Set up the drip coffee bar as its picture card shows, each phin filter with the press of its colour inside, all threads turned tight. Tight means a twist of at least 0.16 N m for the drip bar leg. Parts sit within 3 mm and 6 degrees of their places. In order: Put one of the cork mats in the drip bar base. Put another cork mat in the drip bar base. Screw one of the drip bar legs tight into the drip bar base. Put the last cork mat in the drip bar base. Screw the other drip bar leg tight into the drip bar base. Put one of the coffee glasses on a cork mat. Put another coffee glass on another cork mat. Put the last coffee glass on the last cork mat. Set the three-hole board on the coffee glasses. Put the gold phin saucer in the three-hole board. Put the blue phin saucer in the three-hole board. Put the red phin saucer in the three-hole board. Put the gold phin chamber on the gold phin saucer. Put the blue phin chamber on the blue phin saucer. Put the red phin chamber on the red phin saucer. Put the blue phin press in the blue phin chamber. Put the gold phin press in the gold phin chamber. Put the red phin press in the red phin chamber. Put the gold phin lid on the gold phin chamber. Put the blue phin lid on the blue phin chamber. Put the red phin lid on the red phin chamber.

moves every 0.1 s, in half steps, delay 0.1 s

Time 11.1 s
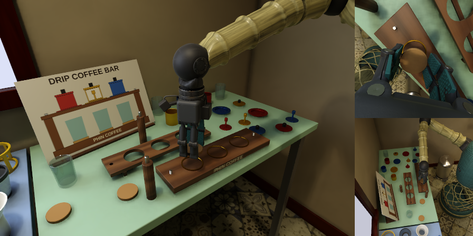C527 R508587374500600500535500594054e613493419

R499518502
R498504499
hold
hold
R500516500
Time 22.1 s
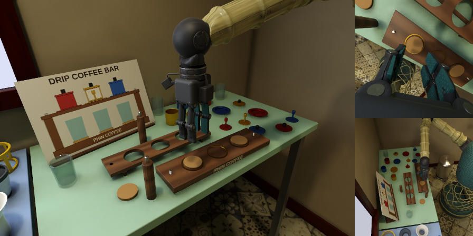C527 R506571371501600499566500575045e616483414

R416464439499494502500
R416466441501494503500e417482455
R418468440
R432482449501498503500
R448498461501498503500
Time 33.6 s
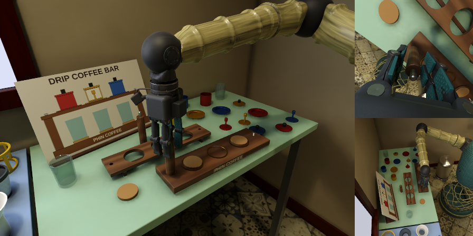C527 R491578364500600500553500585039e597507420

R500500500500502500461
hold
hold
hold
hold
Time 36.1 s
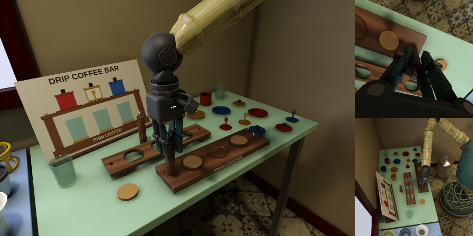C527 R492578364500600499415499448024e594465392

R496502503503612499500
R497502501504612497500
R497502501504612497500e468448406
R497502501503612499500
R497502501503608499500
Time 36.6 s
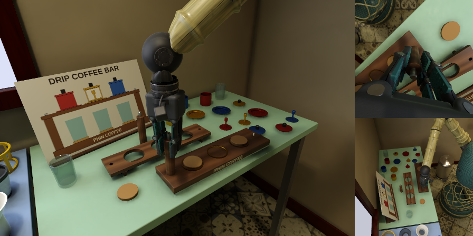C527 R492578364500600499412500548023e589451372

R497502501503588499500e482482451
R498502499503564499516
R497502501501534498500
R498502499
hold
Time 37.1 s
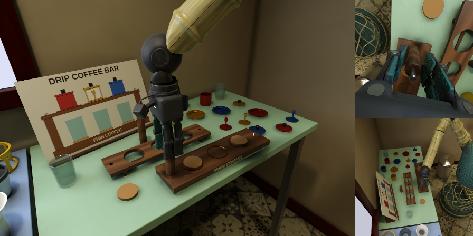C527 R491578364500600500455500589040e584445359

R502500501500488500500
R500500500500450500500
R498500499499412502500
R501500503499394502500
R502500501500392500500
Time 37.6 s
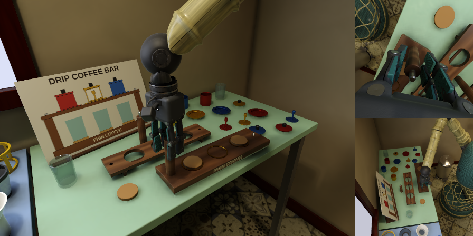C527 R491578364500600500420500560039e587449367

R499500497498392499500
R498500499498392499500
R499500502497392501500
R500500500499392502500
R500500500499392502500e513550555
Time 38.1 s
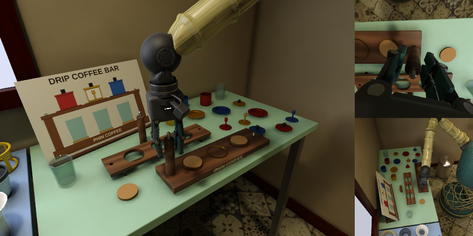C527 R491578364500600500407500464039e593462389

R500500500500392500500
R500500500500392500500
R500500500498392499500
R500500500498392499500
R500500500500392500500
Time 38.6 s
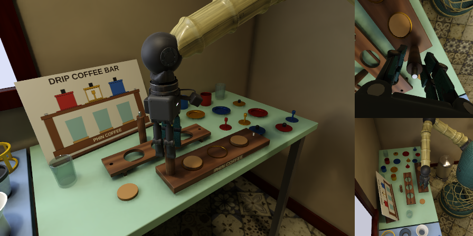C527 R491578364500600500472500404039e596476403

R501500498500392500500
R501500498498392499500
R498502499498392499500
R497502501500392500500
R500500500500392500500
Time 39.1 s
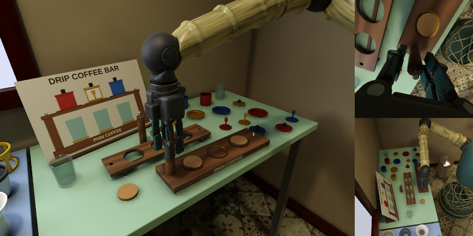C527 R491578364500600500567500426039e597490412

R501500498500392500500
R501500498498394499500
R500500500498396499500
R500500500500396500500
R500502500500398500500
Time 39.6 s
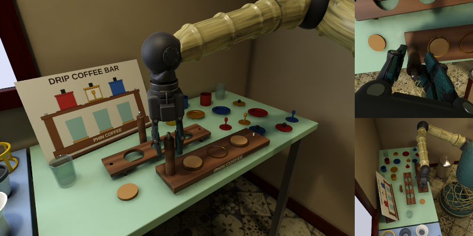C527 R491578364500600500597500526039e597502418

R498500499500398500500
R498500499500400500500
R501500498500430500500
R501500498500472500500
hold
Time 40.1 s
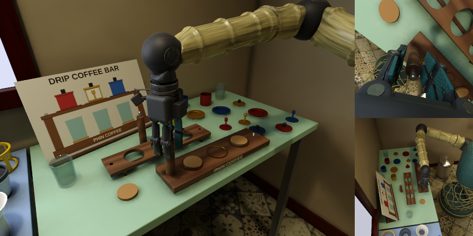C527 R491578364500600500551500586039e597510421

R500500500500500500500
hold
R500500500500500500461
hold
hold
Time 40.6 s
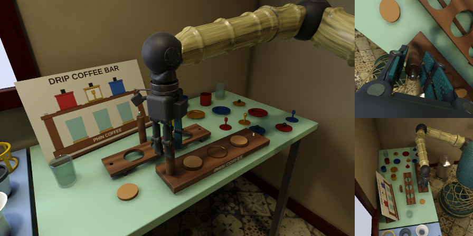C527 R491578364500600500549500587026e597510421

hold
R500500500500504500500
R500500500500536500500
R500500500500578500500
R498500499500600500500
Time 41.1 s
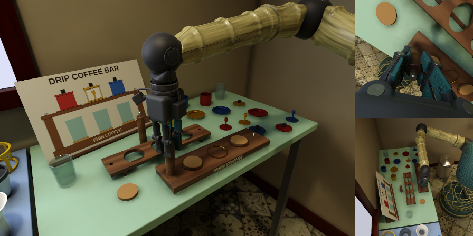C527 R491578364500600500565500576024e597509421

R498500499500606500500
R498500499500606500500e500468487
R498500499502606501500
R497500496503606499500
R495500497501606498500
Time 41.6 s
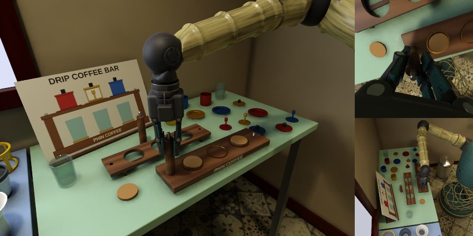C527 R492578364500600500600500498024e597499417

R495500497500606500500
R495500497500606500500
R495500497502606501500
R495500497502606501500
R494500499501608503500
